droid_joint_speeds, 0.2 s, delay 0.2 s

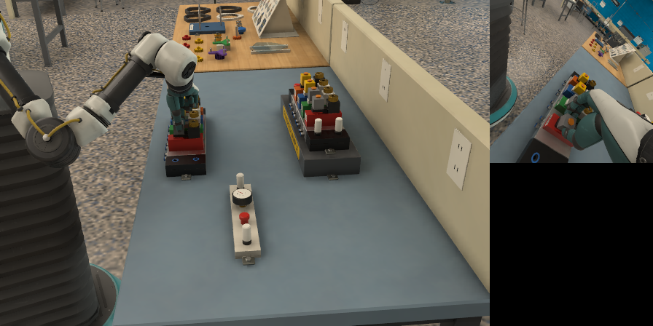R joints 21 41 112 79 -100 -43, 438 -290 104, 0 0 -100, 32 95 0, 19, tips 15 28 124, 25 62 125, 7 62 126, -11 43 56, -22 42 51. Torso joints 354. Base. Camera 119 -1457 638, 35 81 -48, 91 -41 -3

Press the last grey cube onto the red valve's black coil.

[0.01, -0.01, -0.02, -0.01, -0.01, -0.01, 0.64, -0.001, -0.033, -0.002, -0.002, 0.037, 0.002, 0.001, 0.038, -0.002, -0.003, -0.003, 0.010, -0.002, -0.005, 0.006, 0.000, 0.000, 0.000, 0.00]
